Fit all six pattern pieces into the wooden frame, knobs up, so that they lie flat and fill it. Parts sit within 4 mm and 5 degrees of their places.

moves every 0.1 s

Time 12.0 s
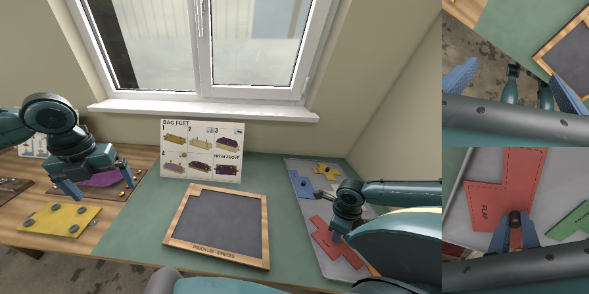C536 R602646308514598485572501569017e628542271 L424584310499600500595501531110e377539253 E482536

hold
R500498500
R500491500
R499482500
R494471501500501500500
R487464503500502500500e502496488
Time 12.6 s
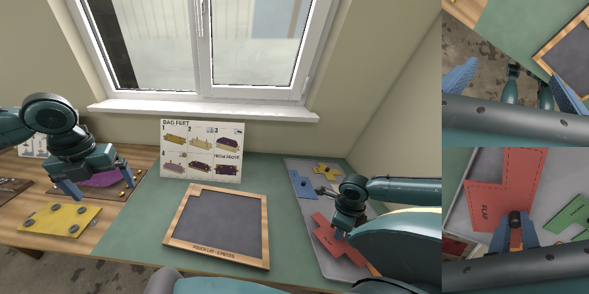C536 R601641308514598485572501569017e629540267 L424584310499600500595501531110e377539253 E482536

R475470506500503500500
R463481509500505500500
R450491511499507500500
R442497514500508500500
R438500515500509500500
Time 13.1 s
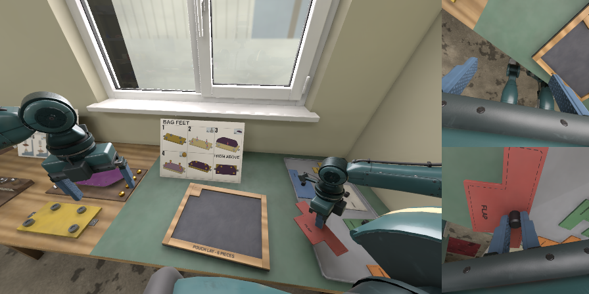C536 R580629313513598483579500561017e626546277 L424584311499600500595501531110e377539253 E482536

R438501515500509500500
R438500514500509500500
R438500514500508500500e467522546
R438500514500508501500
R438500515500509500500
